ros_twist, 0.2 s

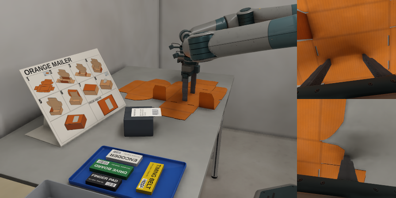R 778 -204 792, 0 -1 -100, 6 -100 1, 0. L 649 23 795, 0 0 -100, 6 -100 0, 109. Base. Camera 151 1242 1292, 48 -79 -37, -86 -52 -1

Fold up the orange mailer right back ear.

right_twist: {linear: {x: -0.003, y: -0.002, z: 0.039}, angular: {x: 0.20, y: -0.02, z: 0.00}}
right_gripper: {position: 0.000}
left_twist: {linear: {x: 0.000, y: 0.000, z: 0.000}, angular: {x: 0.00, y: 0.00, z: 0.00}}
left_gripper: {position: 0.110}
cmd_vel: {linear: {x: 0.000, y: 0.000}, angular: {z: 0.00}}
